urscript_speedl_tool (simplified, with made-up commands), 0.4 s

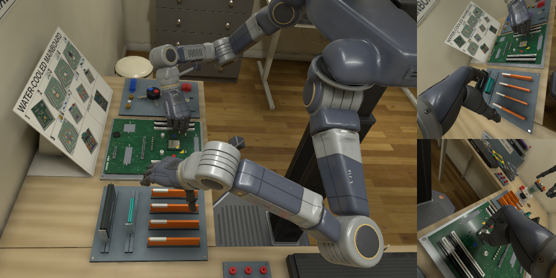R -13 756 770, 1 100 0, 45 0 -89, 0, tips 15 36 125, 16 58 126, 7 45 65, -10 42 58, -21 41 52. L -14 633 436, 0 100 0, 75 0 -66, 96, tips 15 12 123, 21 -106 124, 4 -106 125, -13 -107 122, -28 -104 102. Base. Camera 825, 8 72 69, 99 -10 0

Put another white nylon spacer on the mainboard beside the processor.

right: speedl(in_tool([-0.018, 0.148, 0.020, 0.00, 0.00, -0.25]), a=5)
right: rq_move(255)
right: set_thumb([0.003, -0.001, 0.001])
right: set_index([0.000, 0.000, 0.000])
right: set_middle([0.000, 0.000, 0.000])
right: set_ring([0.000, 0.000, 0.000])
right: set_little([0.000, 0.000, 0.000])
left: speedl(in_tool([-0.001, 0.001, 0.000, 0.00, 0.00, 0.00]), a=5)
left: rq_move(0)
left: set_thumb([0.000, 0.000, 0.000])
left: set_index([0.000, 0.000, 0.000])
left: set_middle([0.000, 0.000, 0.000])
left: set_ring([0.000, 0.000, 0.000])
left: set_little([0.000, 0.000, 0.000])
set_base([0.000, 0.000, 0.000])
